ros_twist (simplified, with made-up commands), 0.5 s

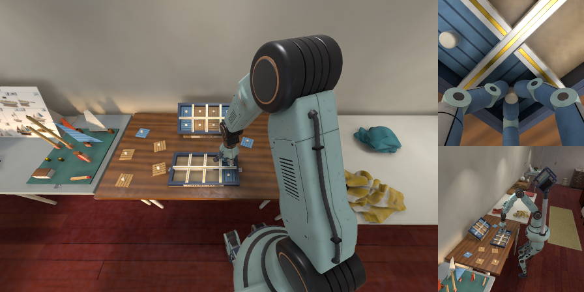R 407 52 33, -1 0 -100, 100 3 -1, 9, tips 0 -12 146, 11 6 146, -12 7 146. Base. Camera 43 192 713, 56 -14 -82, -24 -97 0

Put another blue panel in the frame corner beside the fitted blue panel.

twist: {linear: {x: 0.000, y: 0.000, z: -0.007}, angular: {x: 0.00, y: 0.00, z: 0.00}}
gripper: {position: 0.000}
thumb: {thumb_x: 0.000, thumb_y: -0.010, thumb_z: 0.004}
index: {index_x: 0.012, index_y: 0.007, index_z: 0.008}
middle: {middle_x: -0.012, middle_y: 0.008, middle_z: 0.008}
cmd_vel: {linear: {x: 0.000, y: 0.000}, angular: {z: 0.000}}
